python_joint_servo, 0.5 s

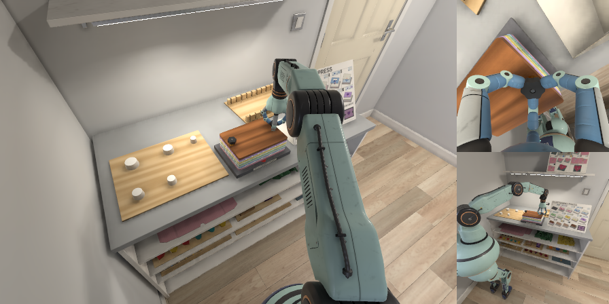R joints 29 60 41 3 74 130, 600 -330 970, 0 0 -100, -94 -35 0, 26, tips 0 -22 132, 18 11 132, -17 10 132. Torso joints 308. Base. Head -27 46. Camera 41 173 1561, 62 -31 -72, -45 -89 0
arm.servo_j([0.499, 1.047, 0.724, 0.045, 1.290, 2.276])
arm.gripper.move(0.026)
arm.move_thumb(0.000, -0.022, 0.132)
arm.move_index(0.018, 0.011, 0.132)
arm.move_middle(-0.017, 0.010, 0.132)
torso.move(0.308)
base.move(0.000, 0.000, 0.000)
head.move(-0.469, 0.806)

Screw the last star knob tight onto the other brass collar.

arm.servo_j([0.496, 1.047, 0.723, 0.044, 1.290, 2.271])
arm.gripper.move(0.040)
arm.move_thumb(0.000, -0.031, 0.132)
arm.move_index(0.026, 0.015, 0.132)
arm.move_middle(-0.026, 0.015, 0.132)
head.move(-0.469, 0.808)
